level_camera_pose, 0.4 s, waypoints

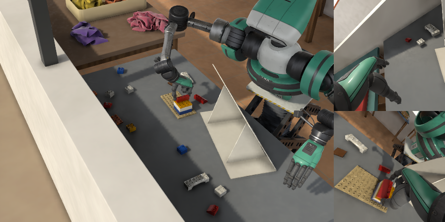R 77 1113 1484, 0 100 -3, 90 1 43, 38, tips 16 10 124, 17 82 125, 6 45 63, -10 43 56, -22 41 51. L 454 1041 943, 0 100 -1, 72 0 70, 96, tips 15 12 123, 21 -106 124, 4 -106 125, -13 -107 122, -28 -104 102. Base. Camera 1189, 0 63 78, 100 0 0
R519778621500600497590501543038t500500500i500500500m500500500r500500500l500500500 L613760486500600499572500570096t500500500i500500500m500500500r500500500l500500500 B500500500

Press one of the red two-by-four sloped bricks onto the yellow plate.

R519778620501600498590500543024t505536492i502464491r500499500l501500501 L613760486500600500572500570096
